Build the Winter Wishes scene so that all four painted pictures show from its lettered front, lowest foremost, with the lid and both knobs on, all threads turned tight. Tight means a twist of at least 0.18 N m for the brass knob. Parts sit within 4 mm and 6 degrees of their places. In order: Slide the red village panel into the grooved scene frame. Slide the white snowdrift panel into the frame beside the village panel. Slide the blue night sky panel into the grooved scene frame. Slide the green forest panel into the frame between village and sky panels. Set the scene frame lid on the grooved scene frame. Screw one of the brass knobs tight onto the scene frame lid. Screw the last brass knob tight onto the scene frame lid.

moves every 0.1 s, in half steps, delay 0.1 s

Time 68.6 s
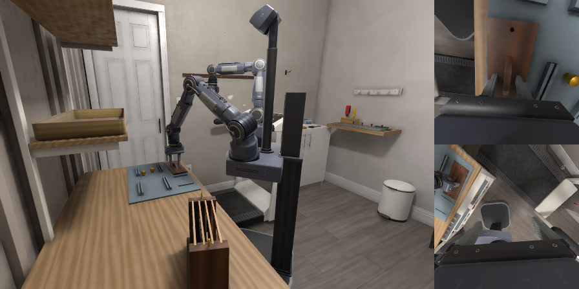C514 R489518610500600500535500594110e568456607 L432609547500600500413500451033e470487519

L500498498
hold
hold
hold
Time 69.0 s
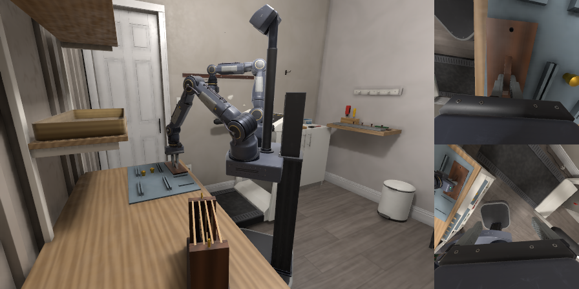C514 R489518610500600500535500594110e568456607 L432609547500600500413500451013e470487519

L502480498
L502460496
L507438482500502500500
L512426464500504500500
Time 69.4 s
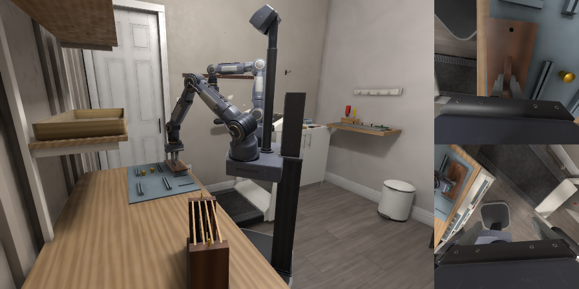C514 R489518610500600500535500594110e568456607 L433602545500600500413500452013e473482516

L517426439500506500500
L523436419500506500500
L528450403500504500500e527450421
L528462397500504500500
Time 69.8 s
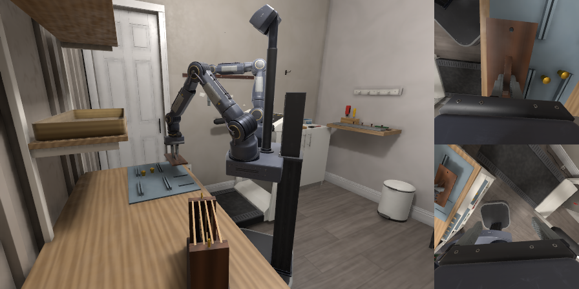C514 R489518610500600500535500594110e568456607 L437588529499600500411499455013e480469502

L526472397498506498500
L526476397
L526480395500504500500
L527484393500504500500
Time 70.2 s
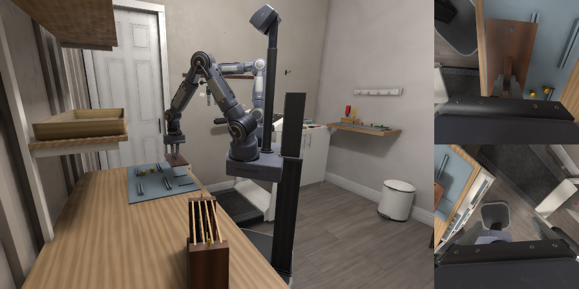C514 R489518610500600500535500594110e568456607 L442583508499600500409500458013e486463486

L529486391500506500500
L529486391500506500500
L527488393498504500500
L529488393498504500500
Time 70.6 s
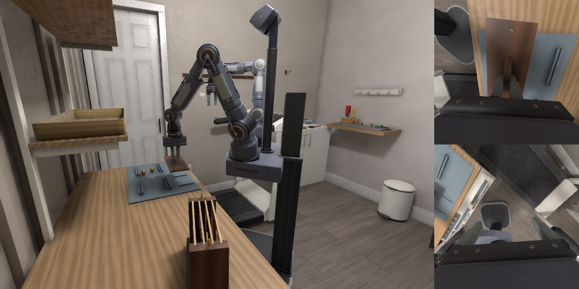C514 R489518610500600500535500594110e568456607 L448581484499600500408500462013e494459472

L530486397500504500500
L530482395500504500500
L530480397498506500500
L532478397498506500500
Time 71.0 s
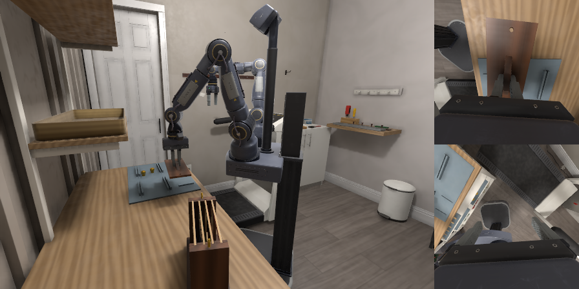C514 R489518610500600500535500594110e568456607 L454577462499600500406499465013e504457462

L534474399500504498500
L534470397500504498500
L534468401498504500500
L536464399498506500500
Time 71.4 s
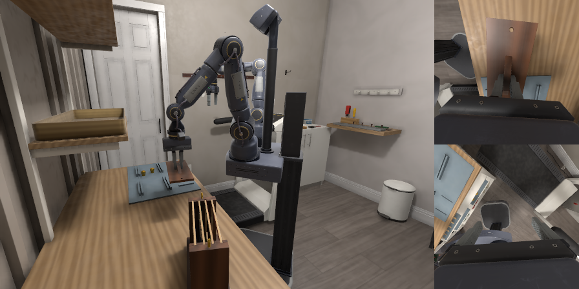C514 R489518610500600500535500594110e567456607 L462571440500600500405500469013e513456457

L538462404500506500500
L540460402500504500500
L540462406498504500500
L542460406498504500500
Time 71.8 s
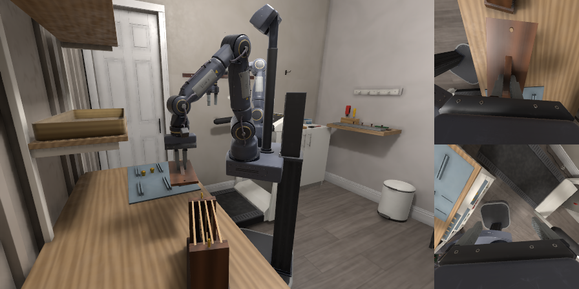C514 R489518610500600500535500594110e567456607 L470564420500600500404500472013e519456456

L542460406500506500500
L542460404
L542462406500504500500
L542464404498506500500
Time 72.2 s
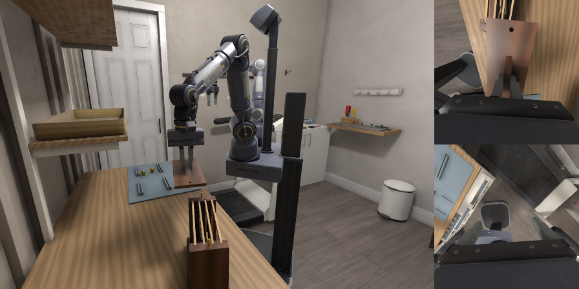C514 R489518610500600500535500594110e568456607 L478555399499600501403500475013e515457456

L542468404498506500500
L542472402
L540482402500504500500
L540494400500506500500
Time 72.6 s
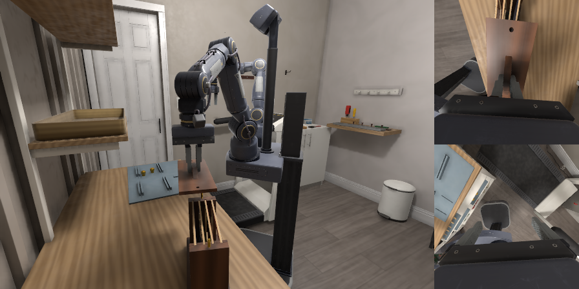C514 R489518610500600500535500594110e568456607 L487550379499600501402500479013e502463450

L540514402498506500500
L534534415498506500500
L525544441
L513544469498502500500
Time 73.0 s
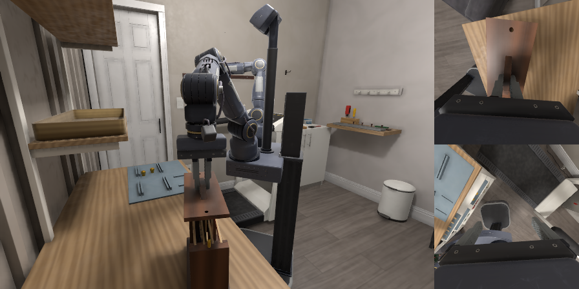C514 R489518610500600500535500594110e568456607 L494556361500600501402500483013e494475435

L507532486
L504518496
L502512500
L500510502
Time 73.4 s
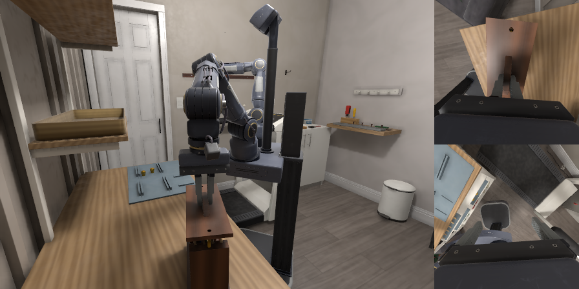C514 R489518610500600500535500594110e568456607 L494562358500600500401500483013e493478433

L502506502
L502500502
hold
hold
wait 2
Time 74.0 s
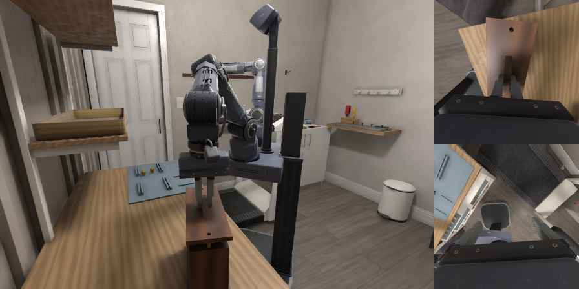C514 R489518610500600500535500594110e567456607 L494563358500600500401500483013e493478433

L502496504
hold
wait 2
L502504502
L504512502
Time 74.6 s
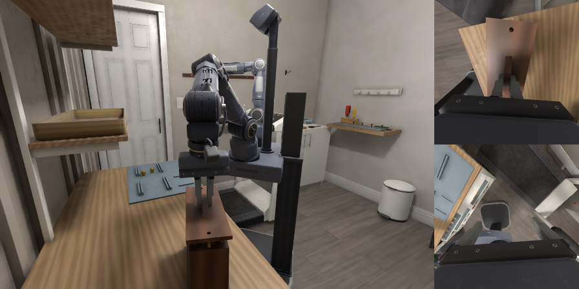C514 R489518610500600500535500594110e567456607 L494563359500600500401500483013e493478433

L504516502
L502516502
L502516502
L502516502
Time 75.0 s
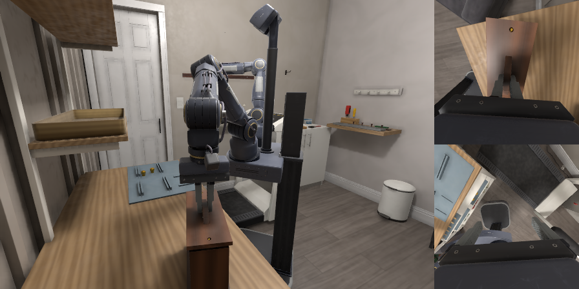C514 R489518610500600500535500594110e567456607 L494567359500600500401500483013e492480432

hold
hold
hold
L502498500500500500531
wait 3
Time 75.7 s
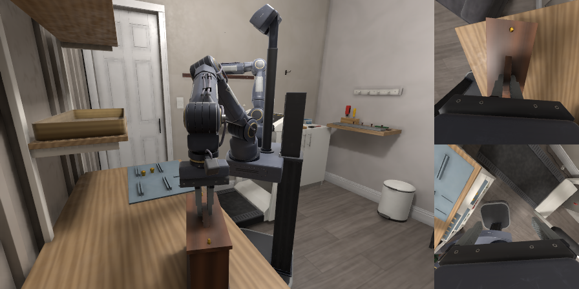C514 R489518610500600500535500594110e567456607 L494568359500600500401500483013e492480431

hold
hold
hold
hold
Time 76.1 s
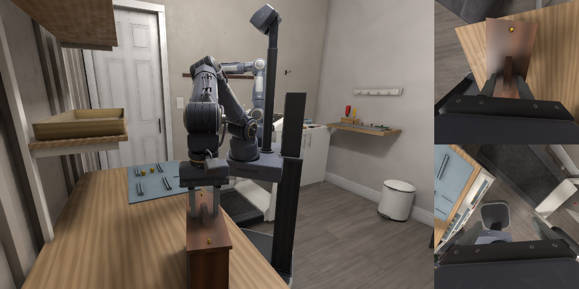C514 R489518610500600500535500594110e567456607 L494568359500600500401500483044e492480431

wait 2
L502478502
L502454504
L495432518500496500500
L488426536500492500500
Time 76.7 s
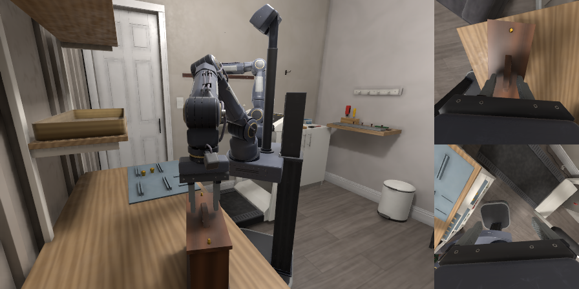C514 R489518610500600500535500594110e567456607 L494562359500600500401500483044e493477434

L479436563500490500500
L470454589500488500500
L468474603500488500500
L471486609500488500500
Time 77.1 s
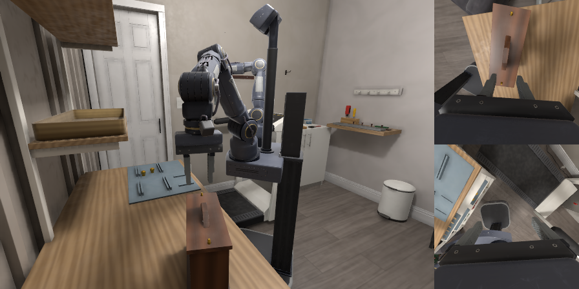C514 R489518610500600500535500594110e567456607 L488551374500600499403500475044e501463449

L477496611502488500500
L481502611502488500500
L483510613502486500500
L483514609500486500500
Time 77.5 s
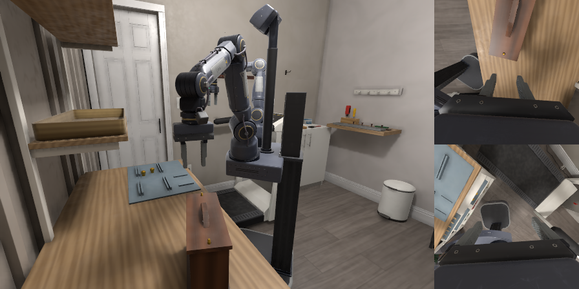C514 R489518610500600500535500594110e567456607 L483551398500600500406500467044e524455456

L481518607500488500500
L481522609500488500500
L479526609502486500500
L475526607502486500500
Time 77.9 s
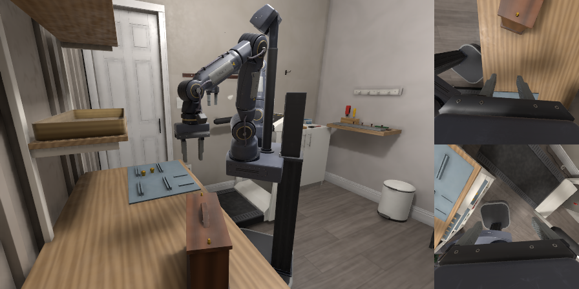C514 R489518610500600500535500594110e567456607 L479555421500600499409500458044e536455456

L470526605502486500500
L462528604502486500500
L456528600500488500500
L450528596500488500500
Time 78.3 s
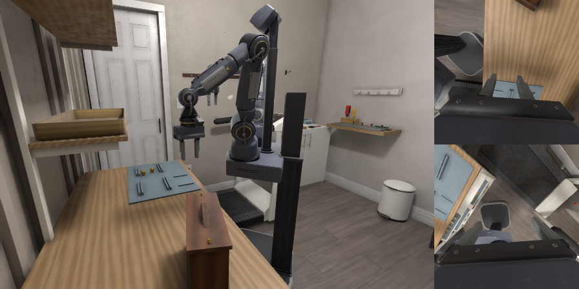C514 R489518610500600500535500594110e568456607 L471561443501600499414500449044e531455455

L442526594502486502500
L436522587502486502500
L430520583502488500500
L425522579502488500500
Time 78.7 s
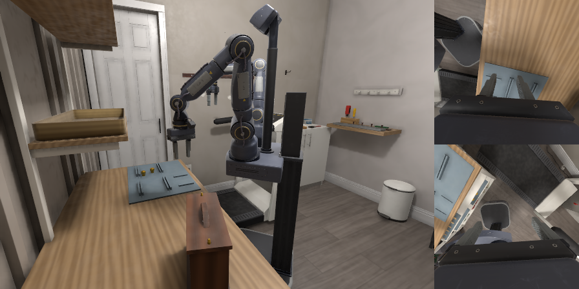C514 R489518610500600500535500594110e568456607 L458567462500600499419500442044e514456457

L421522577502488502500
L419520573500488502500
L417518571500488502500
L417518569500488502500
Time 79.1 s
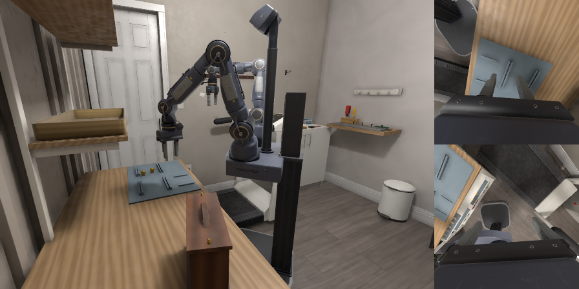C514 R489518610500600500535500594110e568456607 L441571479500600499424500435044e494461464

L415520566502488502500
L413522564502488500500
L413524566500488500500e424546545
L413524566500490502500
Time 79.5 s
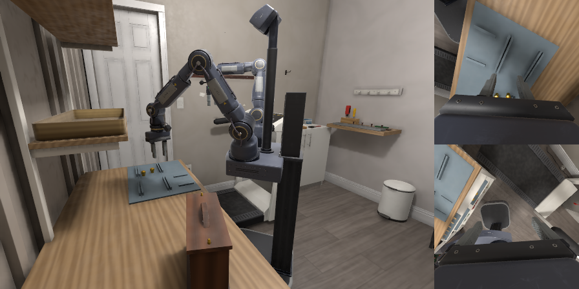C514 R489518610500600500535500594110e568456607 L422576493501600500431501428044e477469475

L417528567500490502500
L419534567500488502500
L423544563500488502500
L430554557502488502500
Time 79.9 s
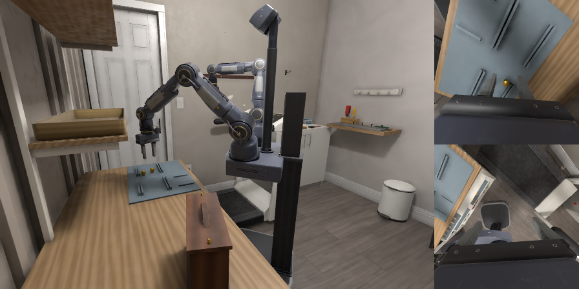C514 R489518610500600500535500594110e568456607 L404583507501600500437500422044e463483486

L448556540502490502500
L465554525500492502500
L482540509500494502500
L494526502
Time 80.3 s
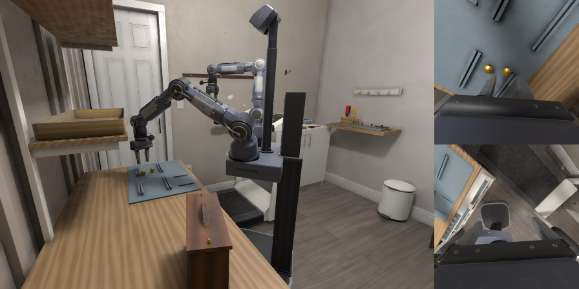C514 R489518610500600500535500594110e568456607 L394595515500600500442500418044e456495493

L500514498
L502512498
hold
hold
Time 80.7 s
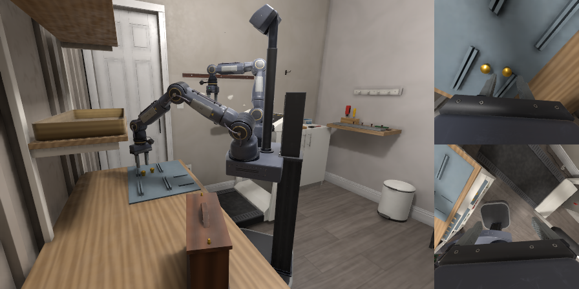C514 R489518610500600500535500594110e568456607 L393598515500600500443500418044e455496493

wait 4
L502500498
hold
hold
hold
L502512500
L502524498
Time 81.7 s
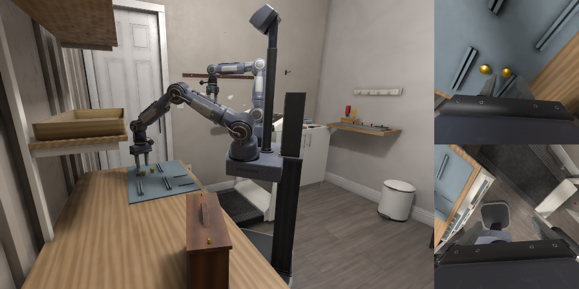C514 R489518610500600500535500594110e568456607 L393599515500600500443500418044e455497493

L502534498
L502534498
L502532500
L502526500e490522498
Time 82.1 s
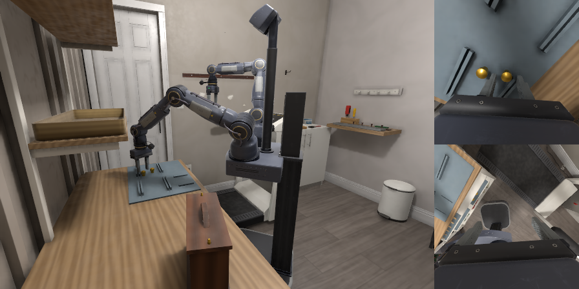C514 R489518610500600500535500594110e568456607 L394606515500600500443500418044e453501494

L502514498
hold
L502508498500500498460
L502508498500500498460
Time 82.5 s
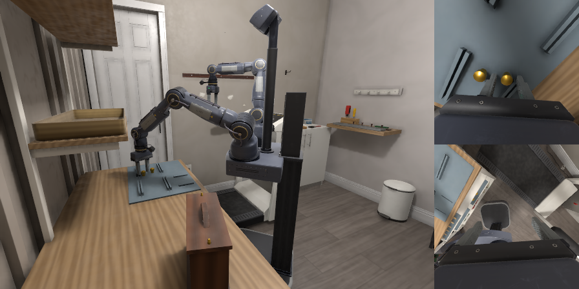C514 R490518610500600500535500594110e568456607 L393608515499600500443500418044e453502493

L502508498500500498460
hold
hold
L506508504502500498466
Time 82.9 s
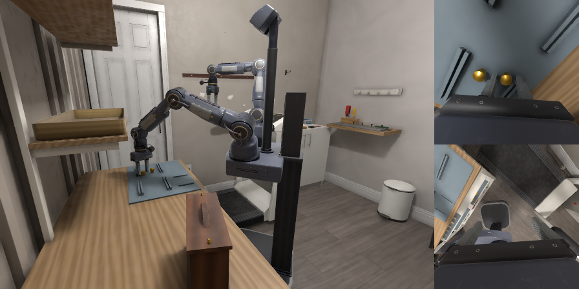C514 R489518610500600500535500594110e568456607 L393608514499600499443499417027e452502493

hold
L508508504
hold
hold
L508488502
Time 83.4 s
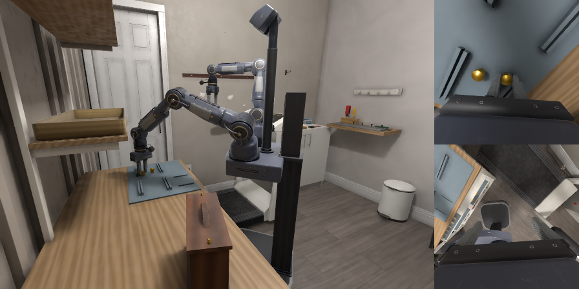C514 R489518610500600500535500594110e568456607 L393608515499600499444499417025e453502494

L512470501
L524450489500496500500e524450501
L545440476500490500500e538428508
L562432465500486500500e552416510
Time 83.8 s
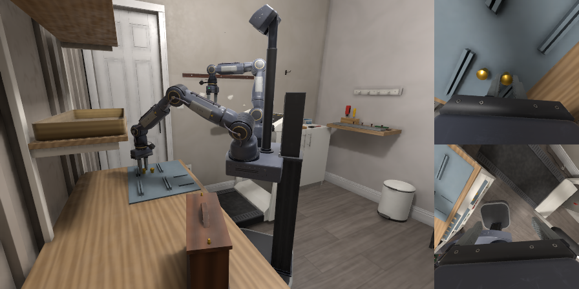C514 R489518610500600500535500594110e568456607 L397601514500600500445500416025e457493494

L570428457500484500500e564412511
L574428449500482500500e570418511
L574430443498480498500e572426509
L575436437498482498500e568434497
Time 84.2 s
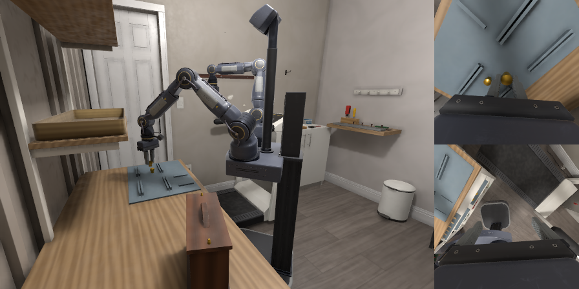C514 R489518610500600500535500594110e568456607 L411587504499600500456500410025e472475495

L573440431500482498500e567440477
L569448423500482500500e561450473
L566456415500482500500e559456466
L560466410498482498500e550466456
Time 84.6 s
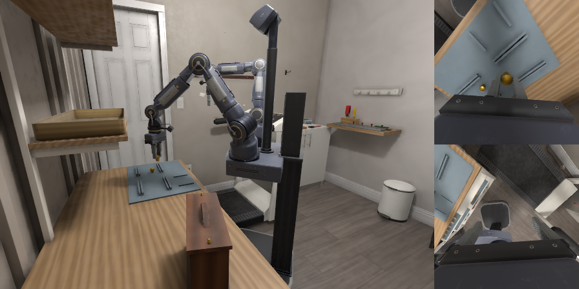C514 R489518610500600500535500594110e568456607 L426575489499600501468500405025e486463489

L558472402498482498500e546472448
L554476398500482500500
L550480396500482500500
L548482396498482498500
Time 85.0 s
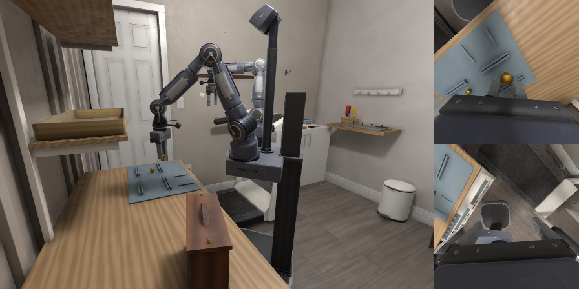C514 R489518610500600500535500594110e568456607 L438570469499600501481500402025e496458477

L546482398498482498500
L544482396498482500500
L542478396500482500500
L542474396500482500500
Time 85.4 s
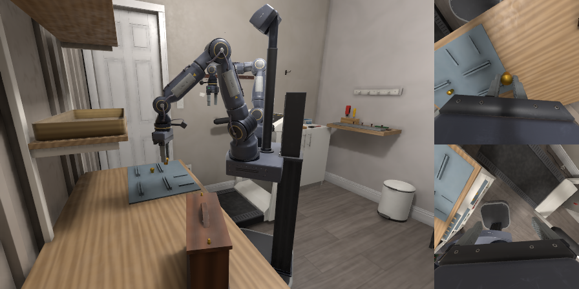C514 R489518610500600500535500594110e568456607 L447566447500600500495500400025e503456468

L542470398500482500500
L544466398498482500500
L544460402498482500500
L544456404500482500500
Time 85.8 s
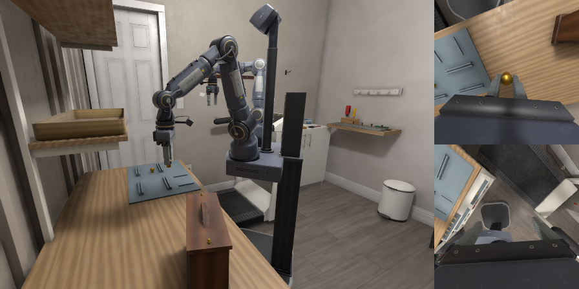C514 R489518610500600500535500594110e567456607 L456560425500600500508500400025e509456462

L544454404500482500500
L544452406500482500500
L546452408498482500500
L546452410498484500500
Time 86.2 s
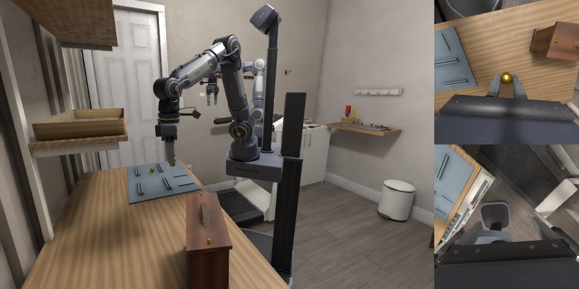C514 R489518610500600500535500594110e567456607 L465550405500600501521501402025e508457460

L548452406500482500500
L546458408500482500500
L546462406500482500500
L548466402498482500500
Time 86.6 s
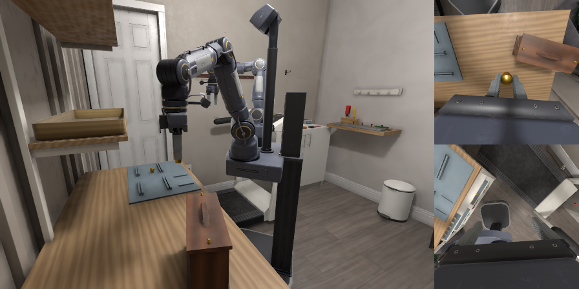C514 R489518610500600500535500594110e568456607 L475540385500600500534500406025e498462455

L550474400498482500500
L552488398500482500500
L550504400500482500500
L550520400498482500500
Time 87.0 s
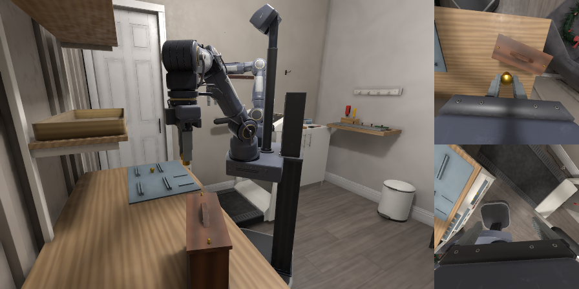C514 R489518610500600500535500594110e568456607 L485536364500600501546501411025e490475438

L548534404498482500500
L546548412498482502500
L542556418498482502500
L533552437498486500500
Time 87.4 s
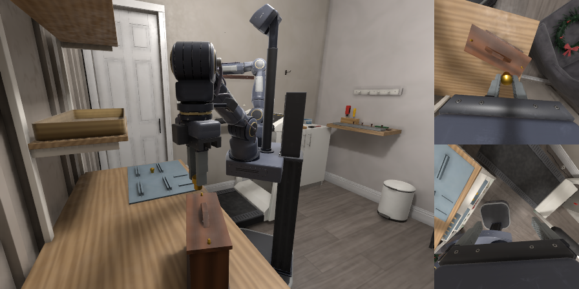C514 R489518610500600500535500594110e567456607 L494545343500600501557501418025e494492419

L522546457498488500500
L511532476498492500500
L506520490
L502512498
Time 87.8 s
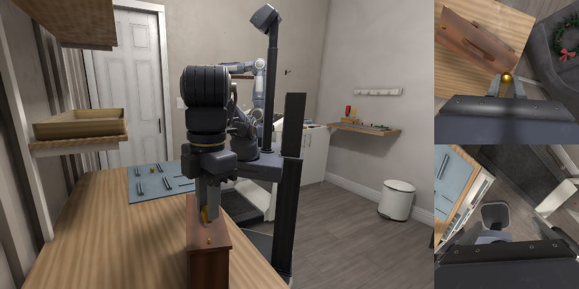C514 R489518610500600500535500594110e568456607 L498554335500600500563500422025e498500413

L502510500
L502506502
hold
hold
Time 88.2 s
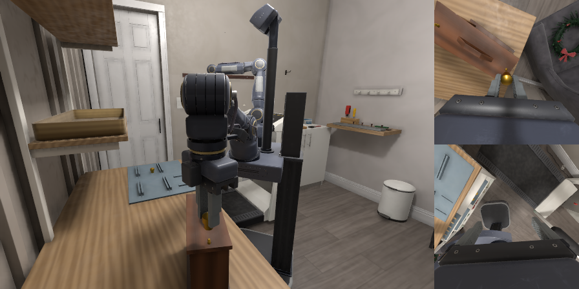C514 R489518610500600500535500594110e568456607 L498556335500600500563500422025e497501413

hold
hold
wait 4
L502508504
L500518504
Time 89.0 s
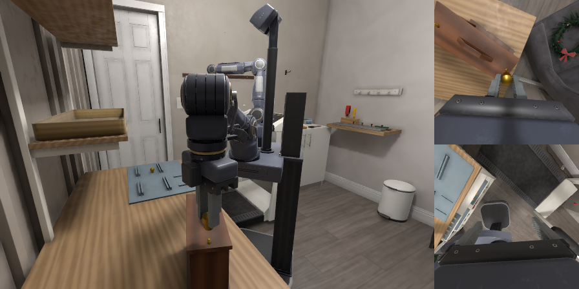C514 R489518610500600500535500594110e568456607 L498557335500600500563500422025e497500413

L500520504
L502520502
L502518502
L502516502
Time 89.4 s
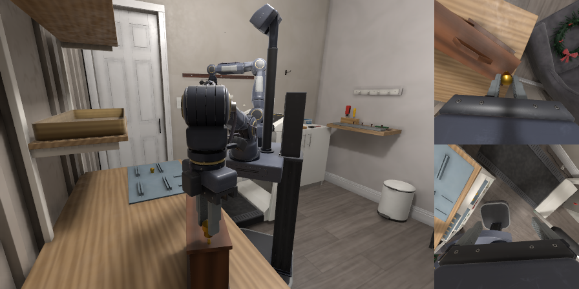C514 R489518610500600500535500594110e568456607 L498562335500600500563500422025e496501413

L502514502
L502514502
hold
L502512500
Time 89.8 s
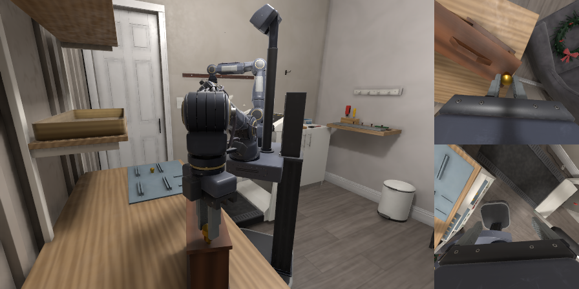C514 R489518610500600500535500594110e567456607 L498563335500600499563499422025e495502414

hold
hold
L502496500
L502480500
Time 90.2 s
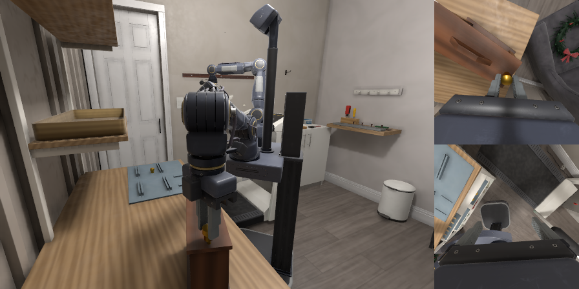C514 R489518610500600500535500594110e567456607 L498563335500600500563500422025e495502413

L502466500
L504462502
L502476504
L502490502
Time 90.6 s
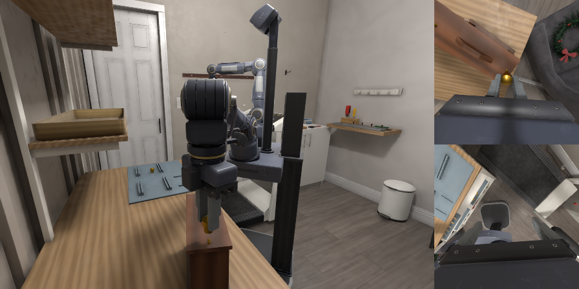C514 R489518610500600500535500594110e568456607 L498557335500600500563500422025e497500413

hold
hold
L502510502
L504522502
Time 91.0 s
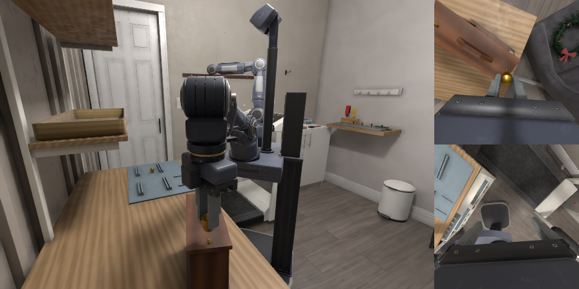C514 R489518610500600500535500594110e568456607 L498558335500600500563500422025e497500413

L502524500
L502520500
L502520502
L502518502
